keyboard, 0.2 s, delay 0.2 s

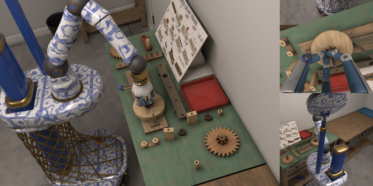R -129 1162 943, 0 100 1, 52 -1 86, 3, tips 0 -8 146, 9 5 147, -9 5 147. Base. Camera 2092, -10 75 65, 99 13 0

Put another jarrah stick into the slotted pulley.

> z6 thumb 0 -2 0 index 2 1 0 middle -2 1 0
